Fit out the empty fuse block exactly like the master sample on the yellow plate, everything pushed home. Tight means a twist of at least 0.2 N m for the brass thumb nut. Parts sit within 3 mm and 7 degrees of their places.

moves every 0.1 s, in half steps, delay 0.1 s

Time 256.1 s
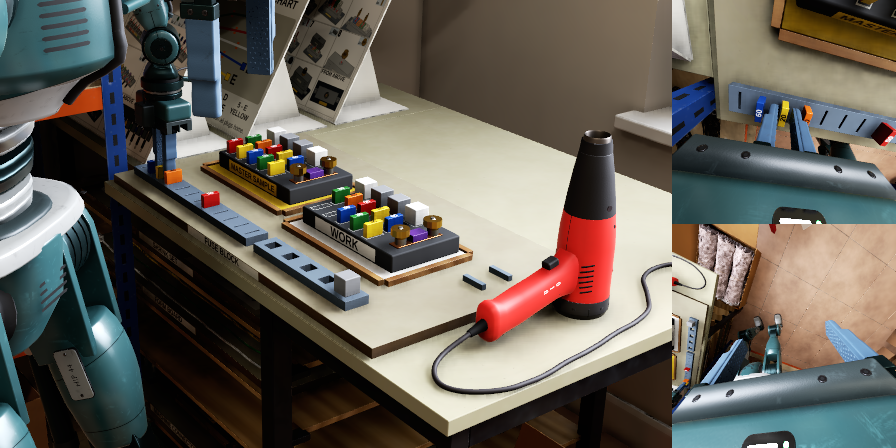C523 R481562461501600500474500403110e408507444 L432667694500600500558500418018e416540686

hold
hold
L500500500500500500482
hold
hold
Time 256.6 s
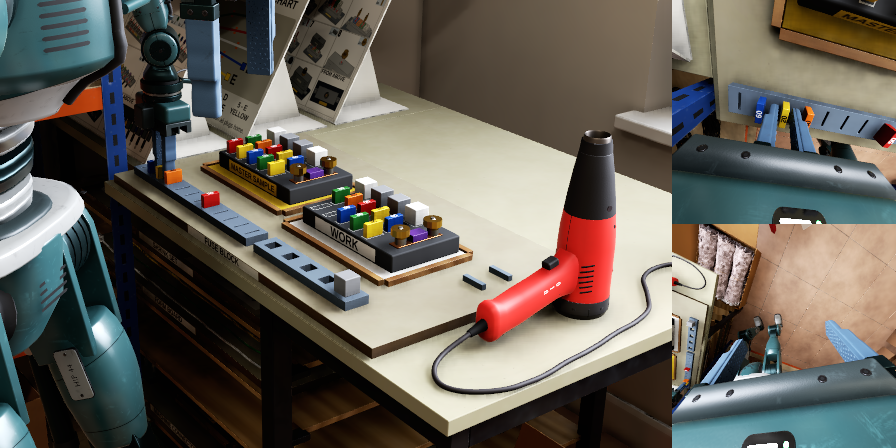C523 R481562461501600500474500403110e408507444 L432668694500600500558500418009e416540686

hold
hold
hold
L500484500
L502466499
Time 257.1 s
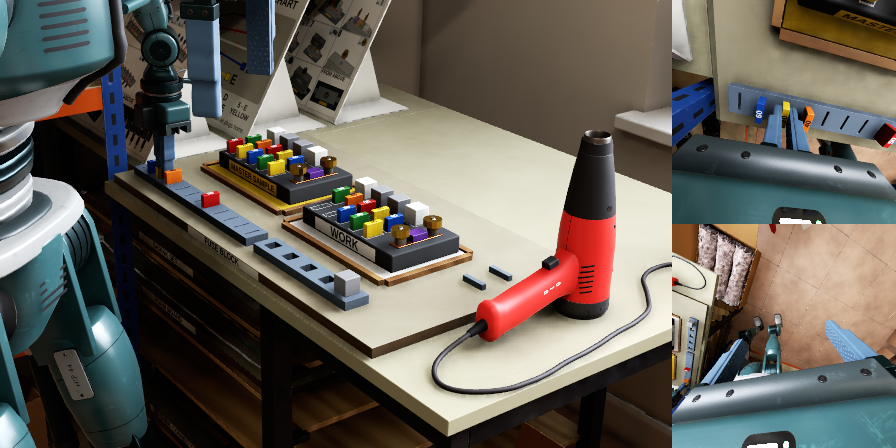C523 R481562461501600500474500403110e408507444 L432667694500600500558500418008e416540686

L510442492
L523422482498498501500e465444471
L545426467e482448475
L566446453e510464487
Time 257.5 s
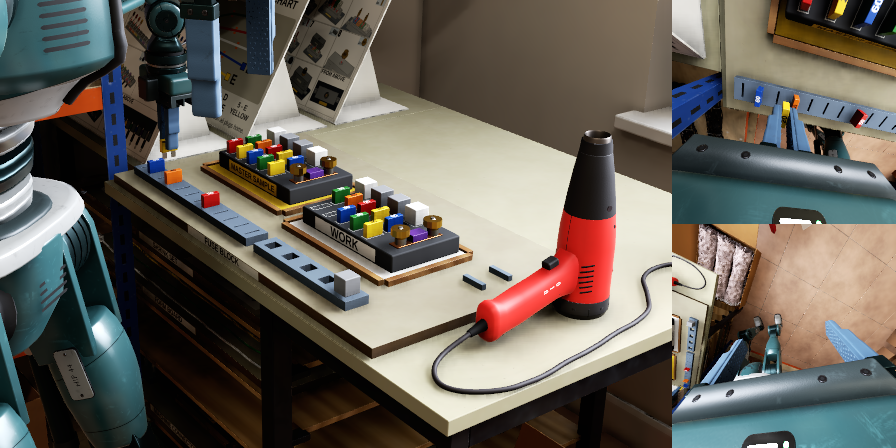C523 R481562461501600500474500403110e408507444 L436653691500600500558500419009e410531682

L579470444e531488503
L588490438e536512516
L591500437e541528523
L591500437e545538523
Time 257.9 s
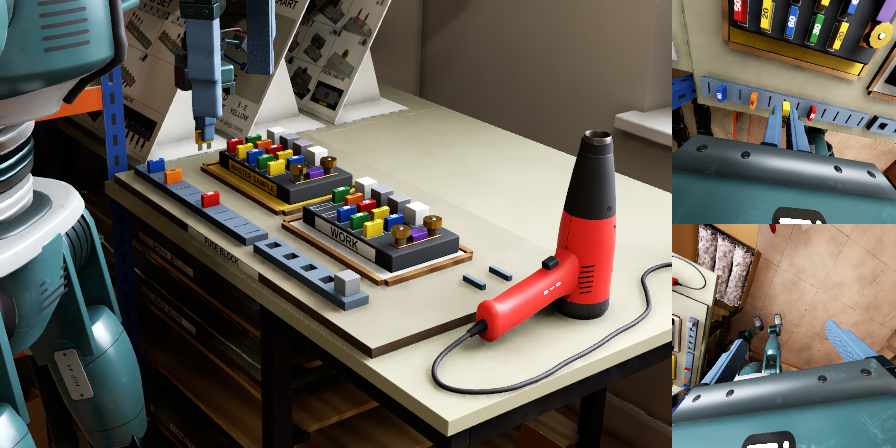C523 R481562461501600500474500403110e408506444 L456647677499600500558500419008e417529683

L590500438e547544522
L589500436e551550521
L590502438502502499500
L588500438
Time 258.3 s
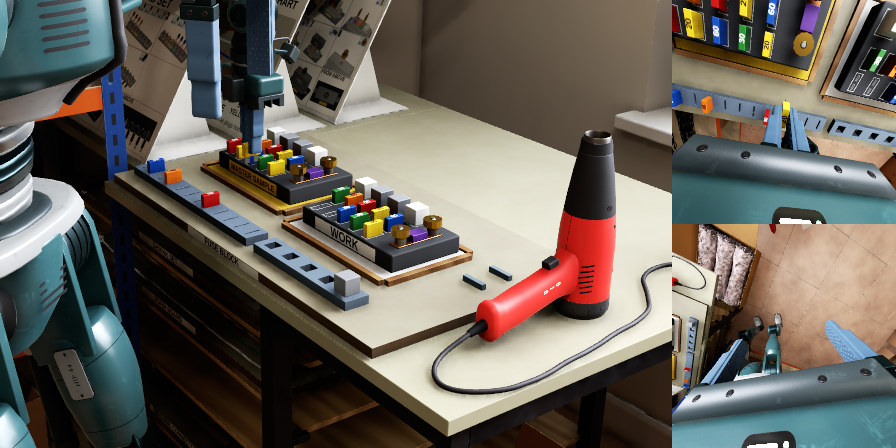C523 R481562461501600500474500403110e408507444 L476647663499600500558500418008e430540688

L588500438
L588502438
L588508438499500498500
L579518444
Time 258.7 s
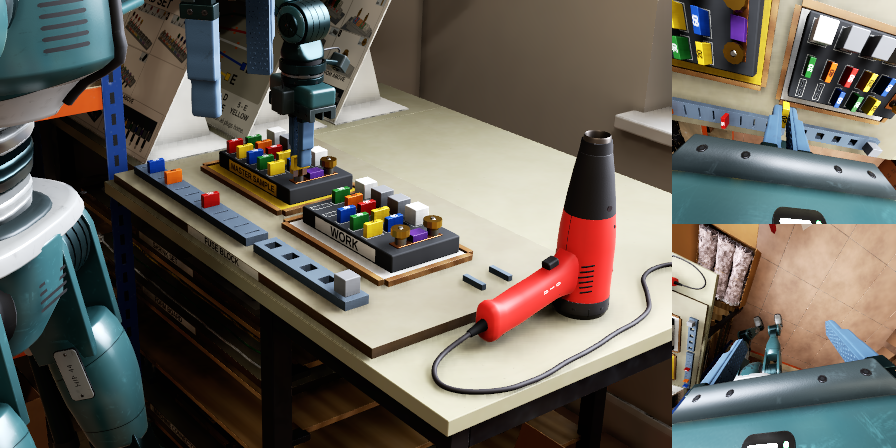C523 R481562461501600500474500403110e408507444 L495648649500600500558500418008e446553688

L555536459
L528548478
L510542492
L502528499
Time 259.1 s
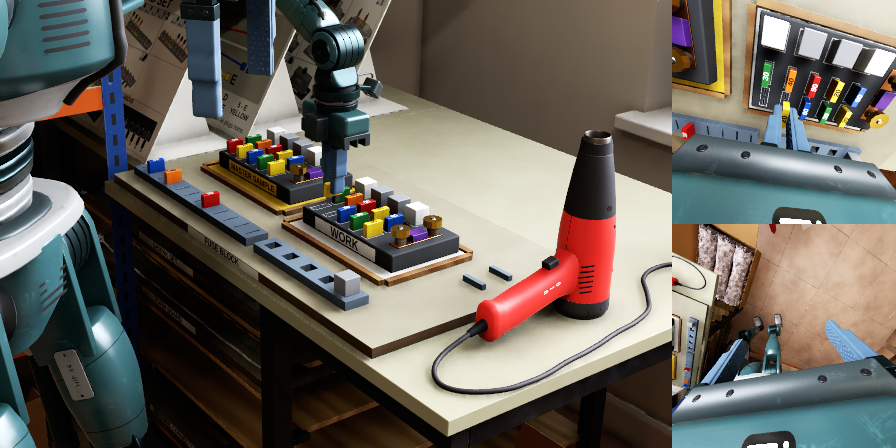C523 R481562461501600500474500403110e408507444 L503656643500600500558500418008e456561686

hold
L498504501
hold
hold
hold
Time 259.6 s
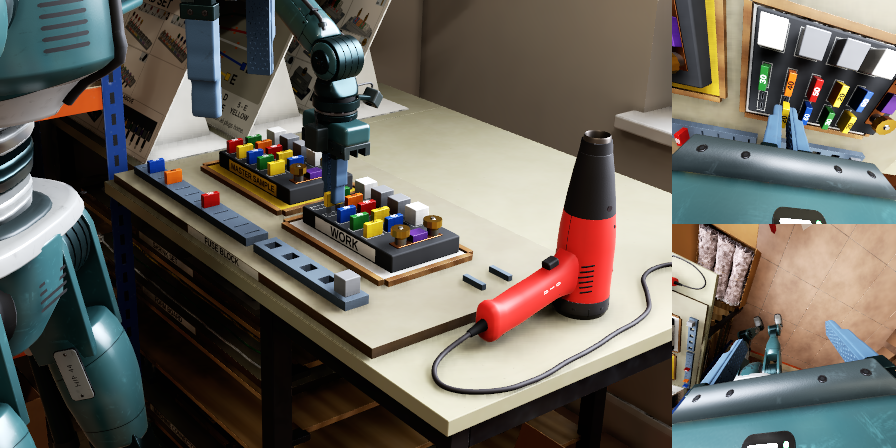C523 R481562461501600500474500403110e408507444 L503658643500600500558500418008e457562685

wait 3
L501504502
L501510504
L501512502
L500510500
L500514500
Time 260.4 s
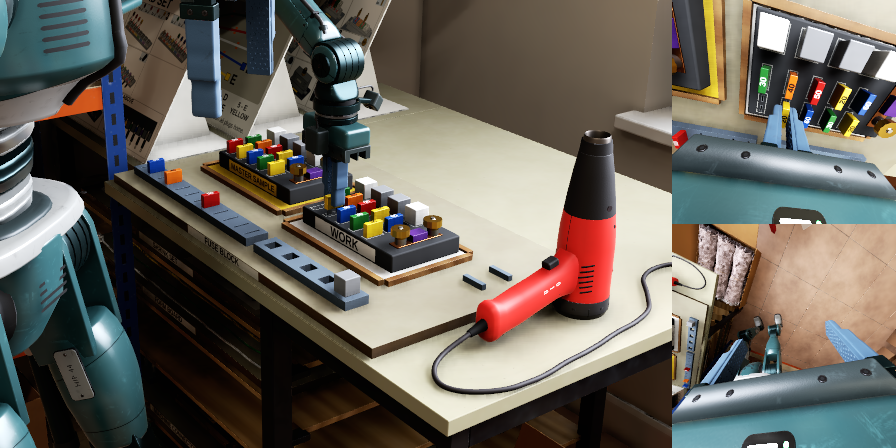C523 R481562461501600500474500403110e408507444 L503660644500600500558500418008e458563685

L500516500
L500516500
L500518500
L500522500
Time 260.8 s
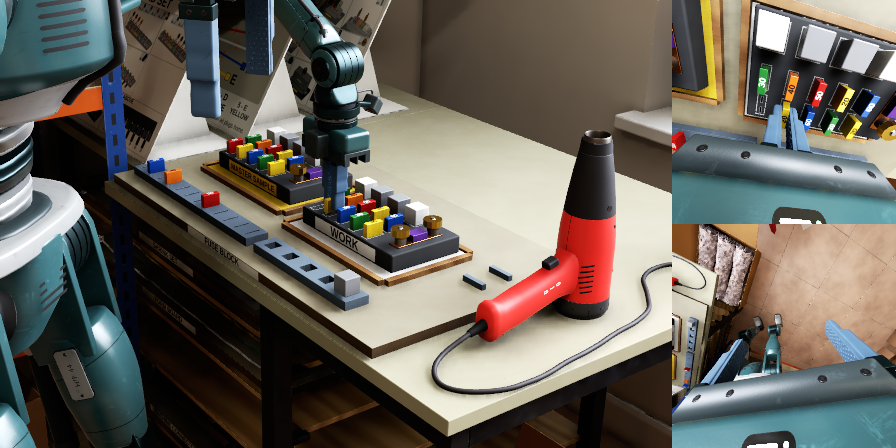C523 R481562461501600500474500403110e408507444 L503661644500600500558500418008e459564685

L500520500
hold
L500514500
L500510500
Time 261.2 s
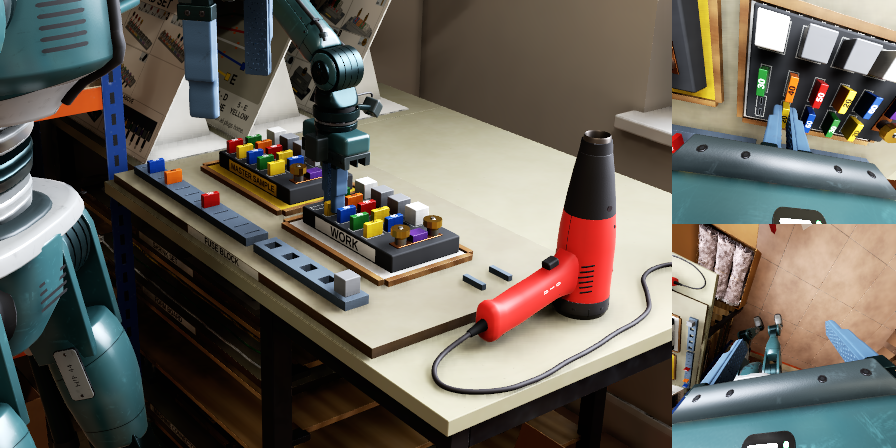C523 R481562461501600500474500403110e408507444 L503662644500600500558500418008e459564685

L500506500
L500504500
L500502500
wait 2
L500502500501500502510
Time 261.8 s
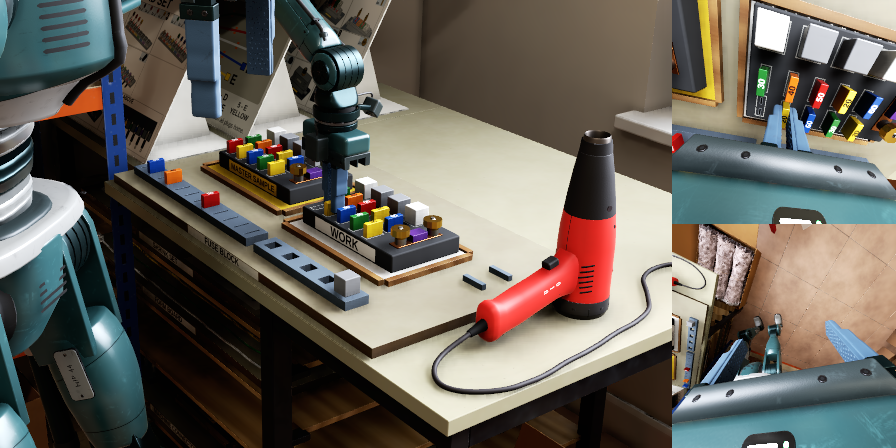C523 R481562461501600500474500403110e408507444 L503662644500600500558500418008e459564685

L500502500501500502507
hold
hold
L502492499
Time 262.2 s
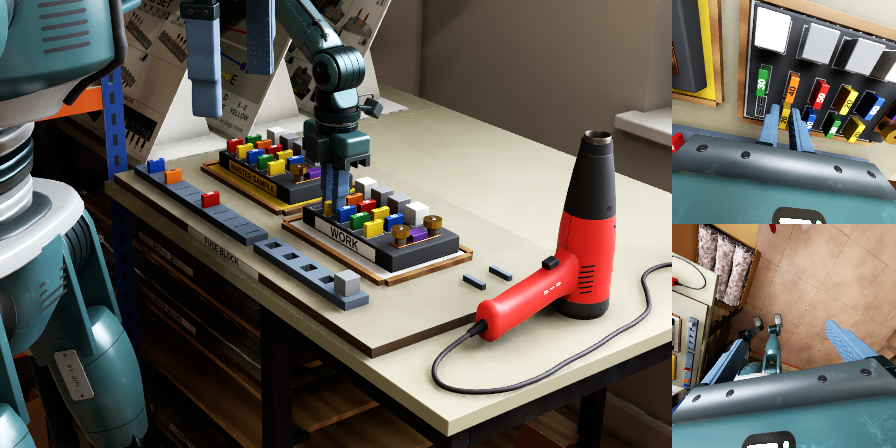C523 R481562461501600500474500403110e408507444 L503663644499600500558501418015e459564684

L502478499
L496452501
L491424505
L476414509500500500503
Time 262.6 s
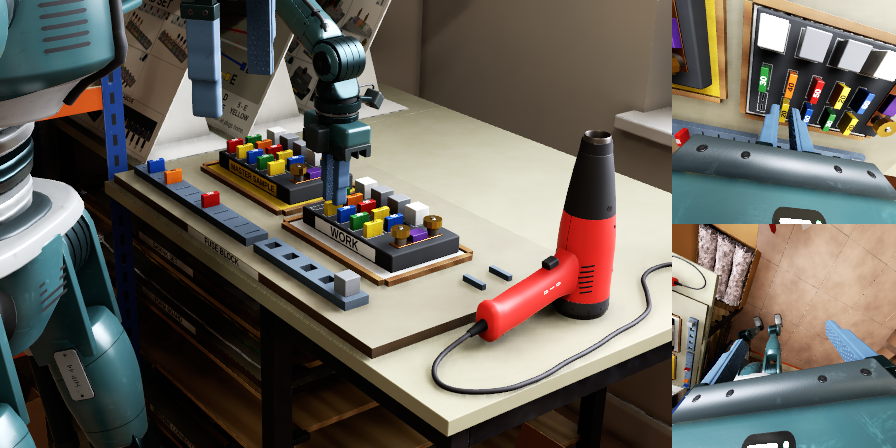C523 R481562461501600500474500403110e408507444 L503657644499600500558500418015e457562685

L451416519
L429436527e413444512
L412460534e403442505
L400482536e402436497
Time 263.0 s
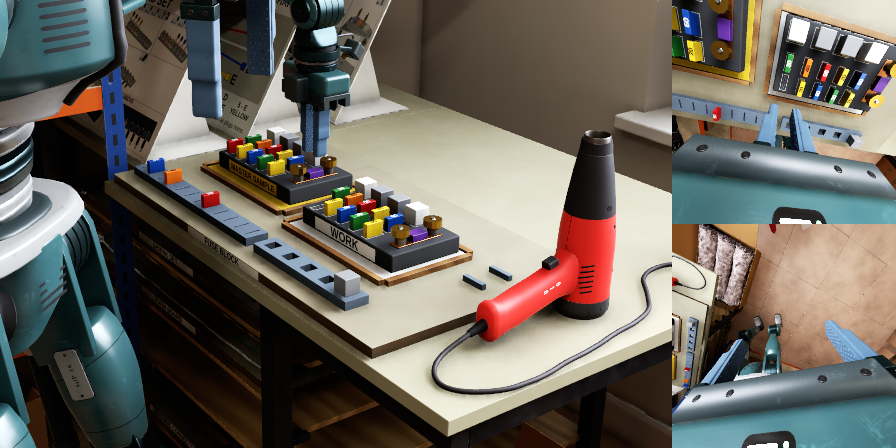C523 R481562461501600500474500403110e408507444 L493640648500600501558501418018e442550689

L399494537e409436486
L400508536498500501500e421442479
L401522538e433452477
L414544533e465476486
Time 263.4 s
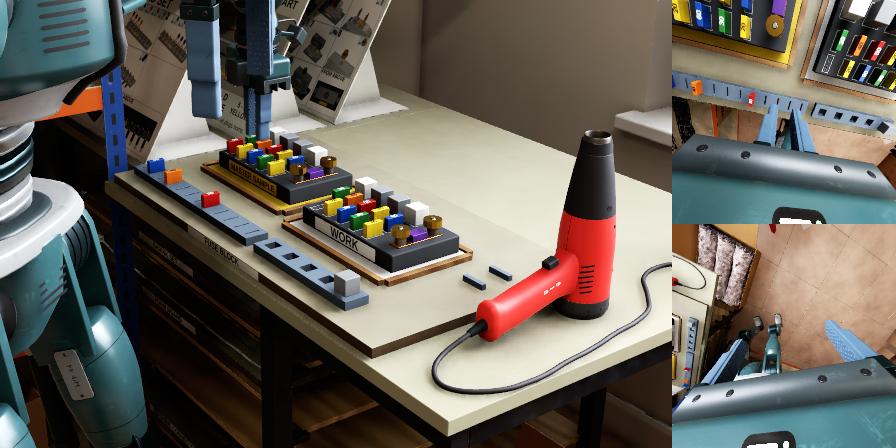C523 R481562461501600500474500403110e408506444 L468639657500600500557500418018e418534685

L430568525e496506501
L455576517e518532512
L476570509e530542516
L489554504
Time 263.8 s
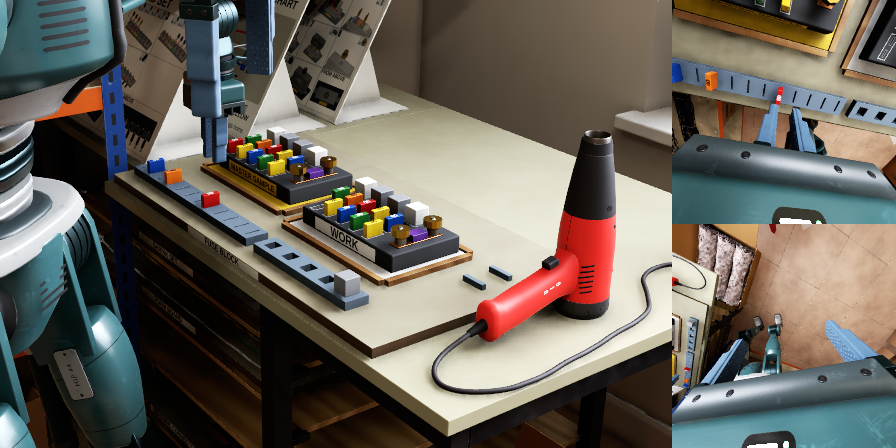C523 R481562461501600500474500403110e408507444 L455653662500600500557500418018e420539687

L496534501
L500520500
hold
hold
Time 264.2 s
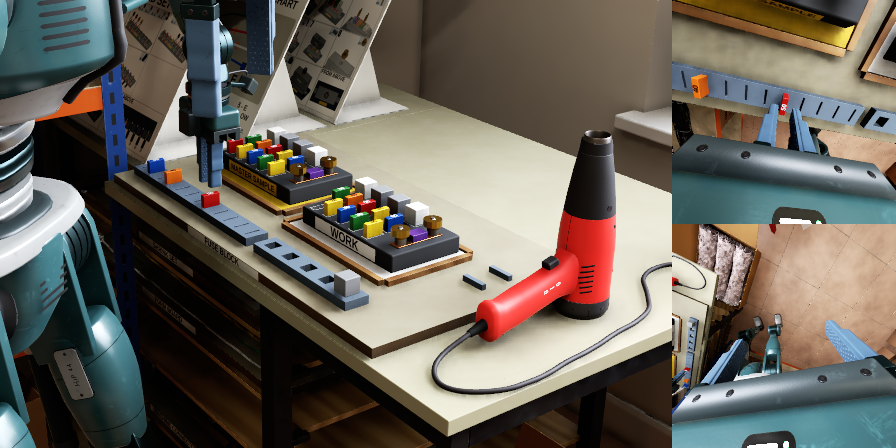C523 R481562461501600500474500403110e408506444 L454660662500600499558500418018e424542688

hold
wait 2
L500510500
L500520500
L500528500502500499500
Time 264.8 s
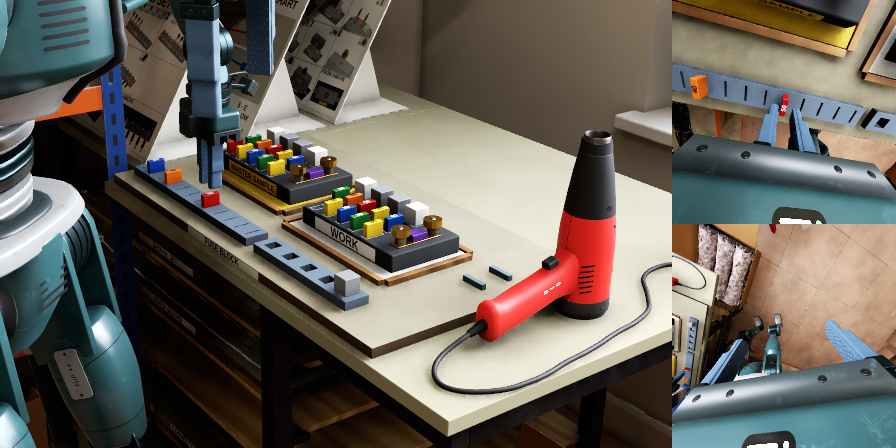C523 R481562461501600500474500403110e408506444 L454662662500600500558500418018e425544688

L500530500
L500524500
L500514500
L500506500
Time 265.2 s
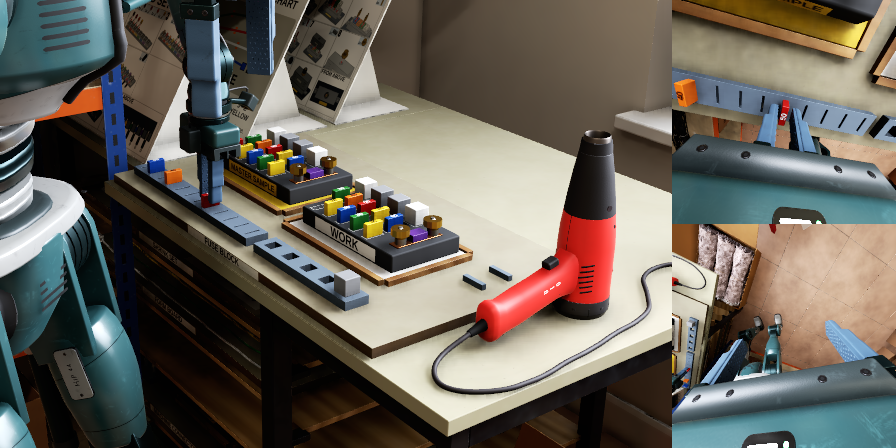C523 R481562461501600500474500403110e408506444 L454667662500600500558500418018e429548689

hold
hold
L500500500500500500482
hold
hold
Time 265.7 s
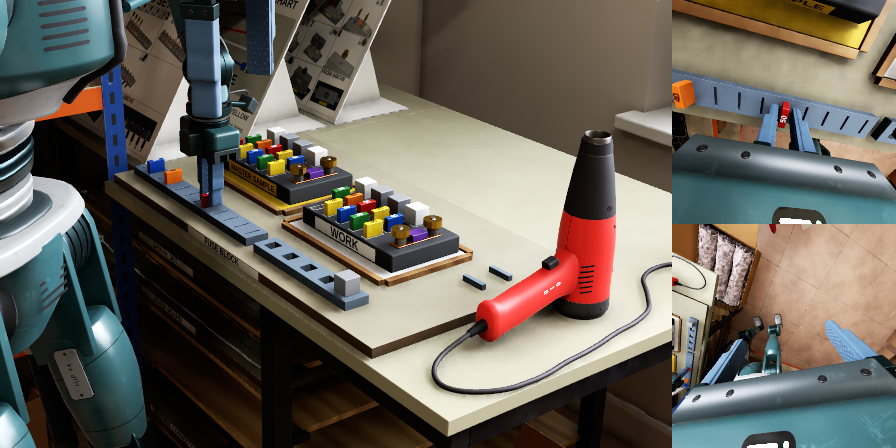C523 R481562461501600500474500403110e408506444 L454668662500600500558500418018e429548689

hold
hold
hold
L500484500
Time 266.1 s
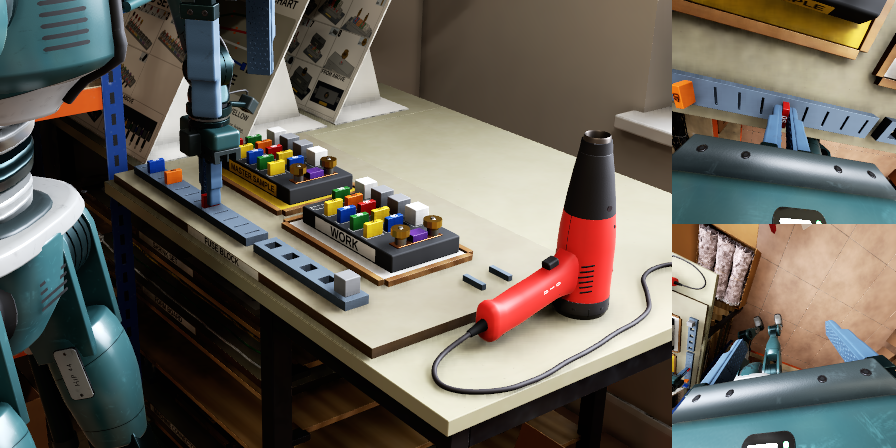C523 R481562461501600500474500403110e408506444 L454668662500600500558500418008e429548689

L502466499
L515444494
L534430489498500501500
L564448484
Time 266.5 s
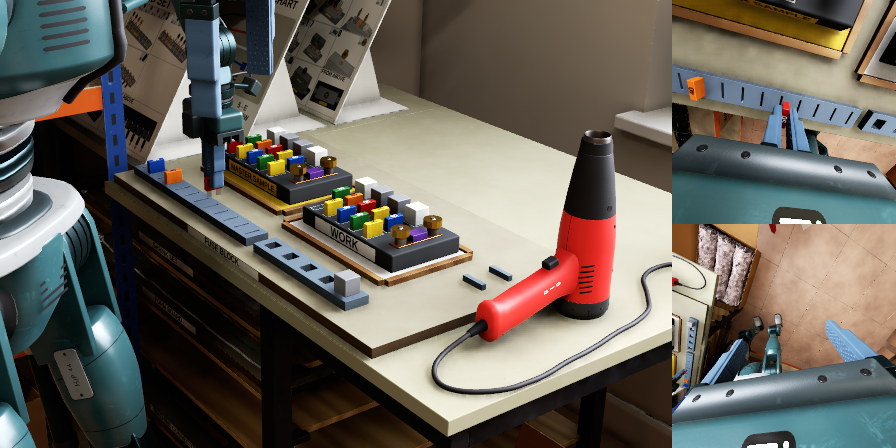C523 R481562461501600500474500403110e408506444 L458656661500600500558500418008e424541688

L591474475
L605494472
L609498471
L603500473502500499500
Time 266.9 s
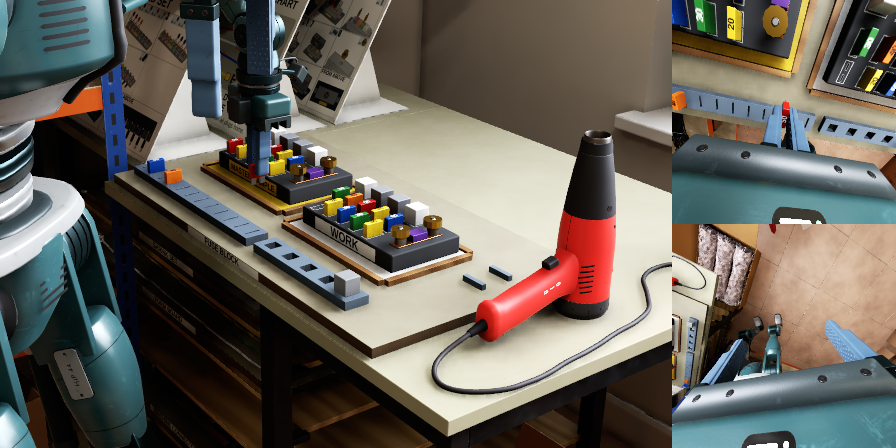C523 R481562461501600500474500403110e408506444 L476653656499600500558500418008e432545689

L599502473
L579512478
L558522484
L529524493
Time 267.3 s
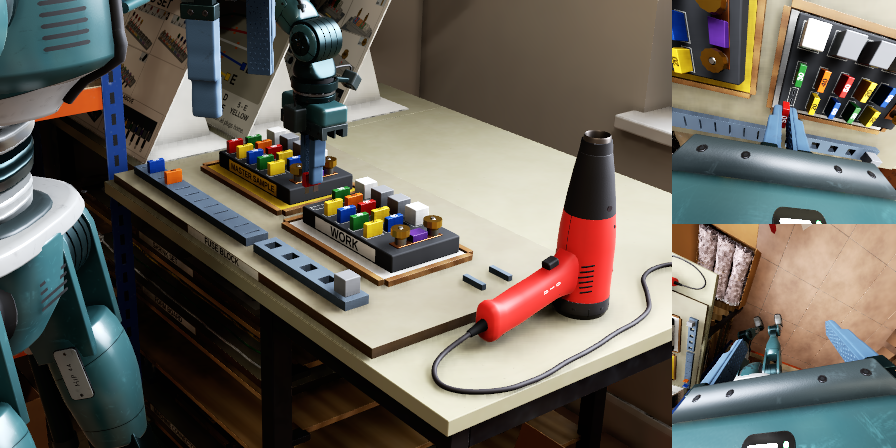C523 R481562461501600500474500403110e408506444 L497655650499600500558501418008e450557688

L508522499
L499512503
L500504500
hold
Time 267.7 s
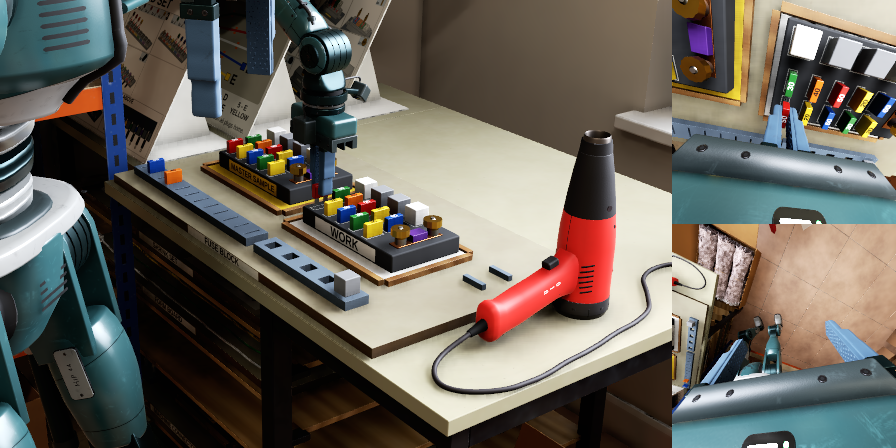C523 R481562461501600500474500403110e408506444 L498658650500600500558500418008e452558687

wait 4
L500502500
L498508501
L498512501
L500512500
L500510500
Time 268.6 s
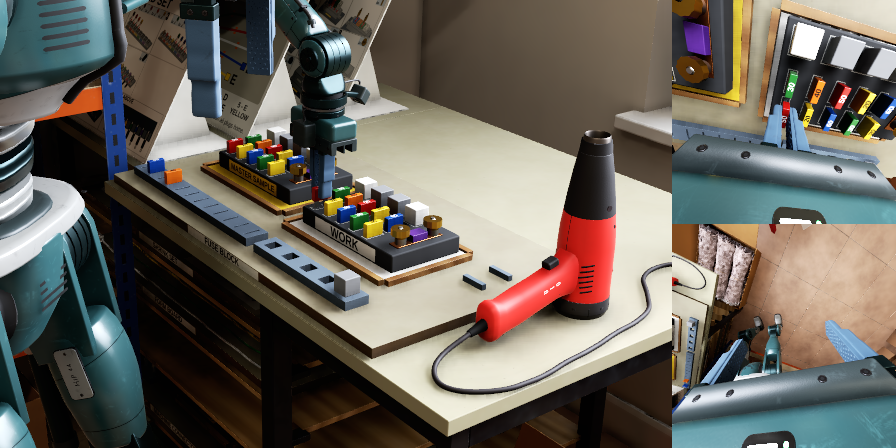C523 R481562461501600500474500403110e408506444 L498660650500600500558500418008e453559687

L500512500
L500516500
L500516500
L500518500
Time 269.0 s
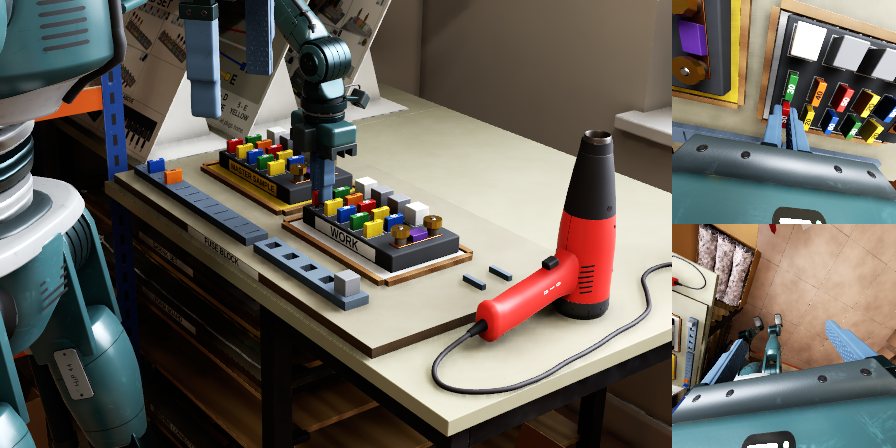C523 R481562461501600500474500403110e408506444 L498661650500600500558500418008e454560686

L500522500
L500520500
hold
hold
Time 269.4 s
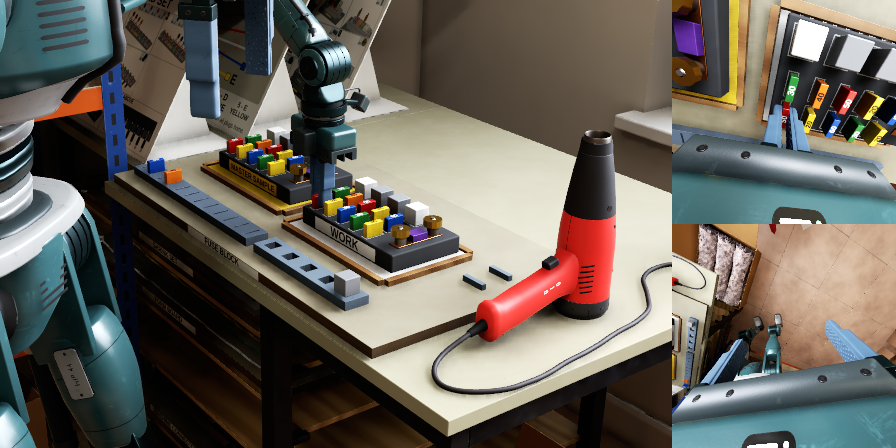C523 R481562461501600500474500403110e408506444 L498663650500600500558500418008e455560686

L500510500
L500506500
L500504500
L500502500
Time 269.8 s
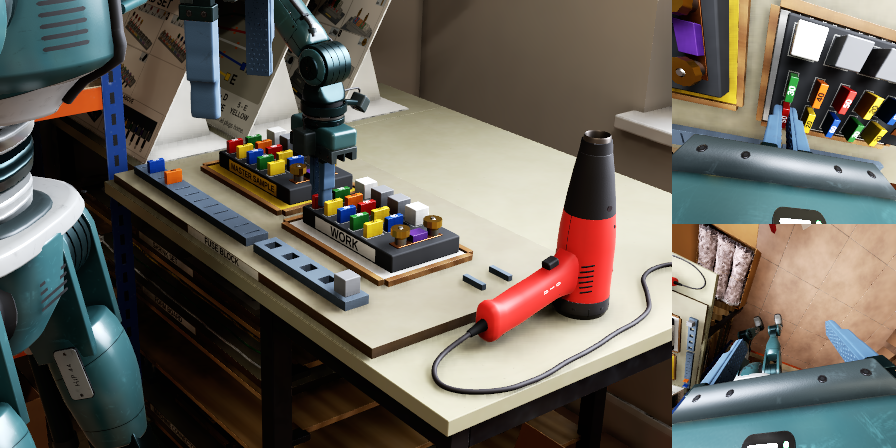C523 R481562461501600500474500403110e408507444 L498662650500600500558500418008e454560686

hold
hold
L500502500500500500510
L500502500500500500507
hold
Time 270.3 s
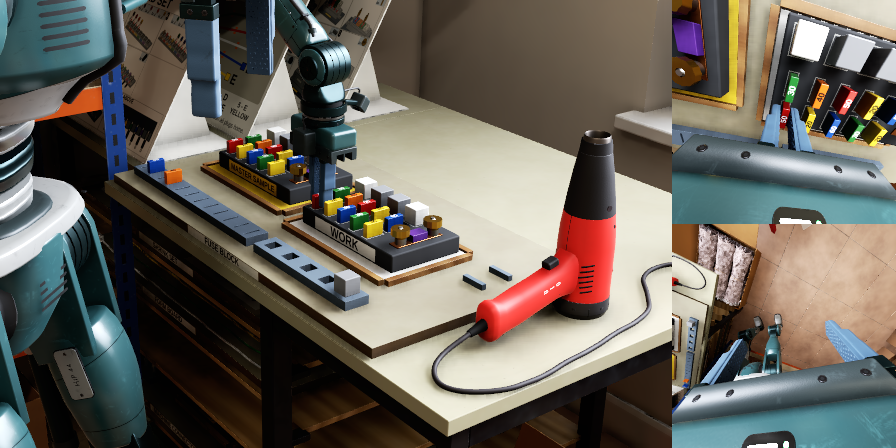C523 R481562461501600500474500403110e408506444 L498663650500600500558500418017e454560686

hold
L500494500
L500480500
L500460500
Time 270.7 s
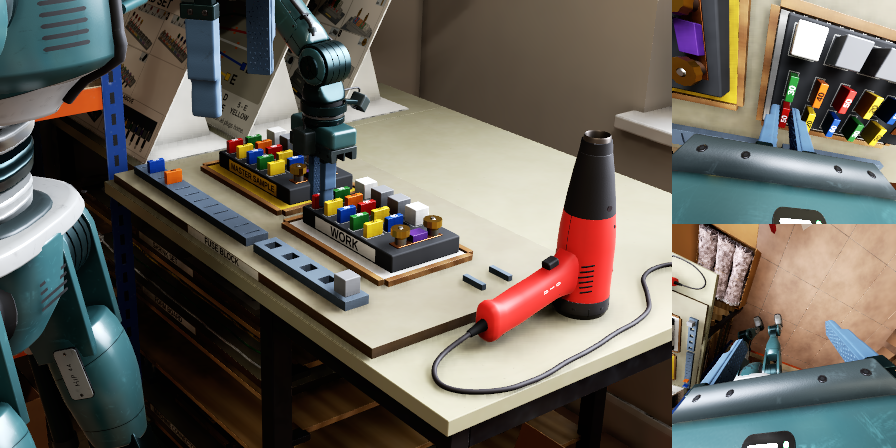C523 R481562461501600500474500403110e408506444 L498661650500600500558500418015e453559687

L497434497
L487416488500500500540
L470412477500500500540e444476511
L459416471500500500540
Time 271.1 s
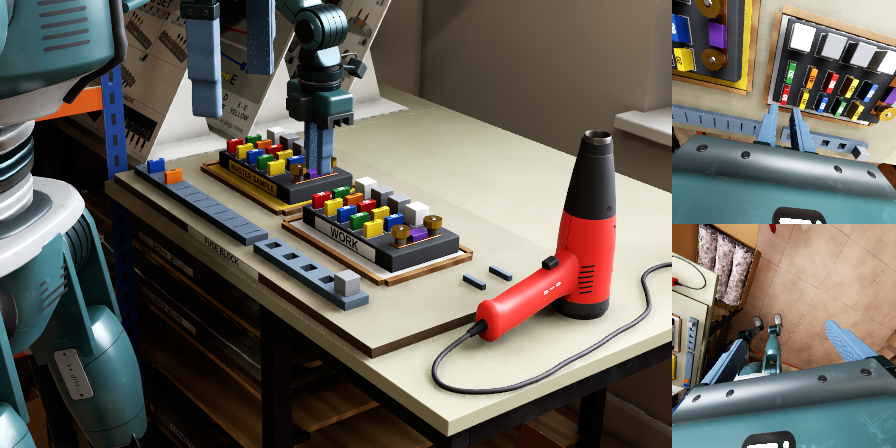C523 R481562461501600500474500403110e408507444 L495644648500600500558500418027e444554689

L453418467498500501533
L456428470
L462440474
L473456480
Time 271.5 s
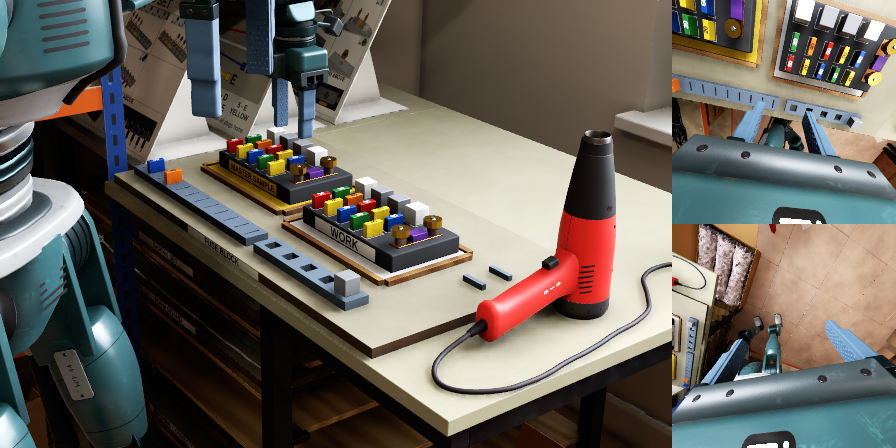C523 R481562461501600500474500403110e408507444 L485628641500600500558500418060e433549689

L482474488
L491486493
L497494497
hold
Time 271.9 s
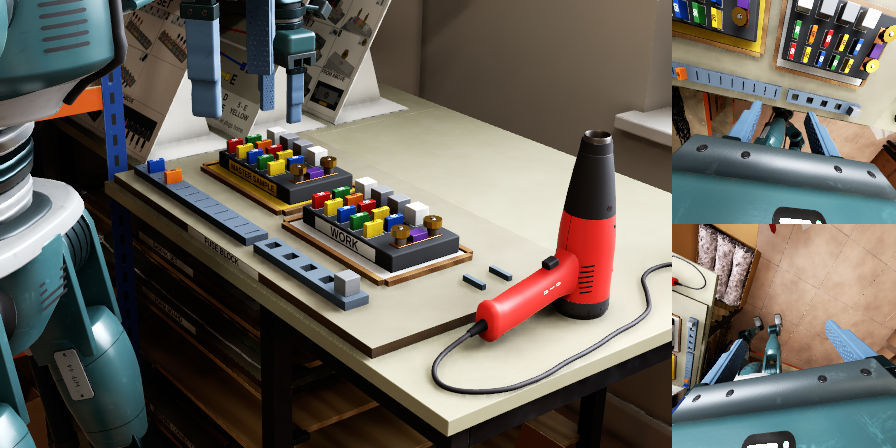C523 R481562461501600500474500403110e408507444 L483624639500600500558500418060e431548689

hold
hold
hold
hold
